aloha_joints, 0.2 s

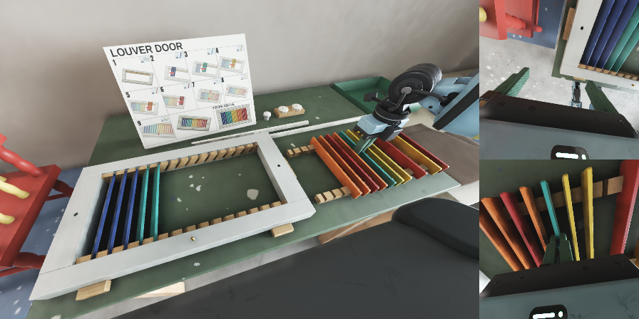R joints 133 83 -104 106 -89 89 23, 433 -487 885, -1 0 -100, 0 -100 0, 5. L joints 149 79 -90 131 113 -107 55, 341 351 1029, 0 0 -100, 0 -100 0, 110. Torso joints 363. Base. Camera 203 -21 1259, 61 -18 -77, -28 -96 0
[2.594, 1.386, -1.579, 2.287, 1.965, -1.864, 0.961, 1.00, 2.319, 1.451, -1.815, 1.857, -1.552, 1.547, 0.399, 0.05, 0.363, 0.000, 0.000, 0.000]

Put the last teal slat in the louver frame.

[2.594, 1.384, -1.579, 2.286, 1.966, -1.865, 0.962, 1.00, 2.332, 1.450, -1.832, 1.855, -1.552, 1.541, 0.398, 0.00, 0.363, 0.000, 0.000, 0.000]
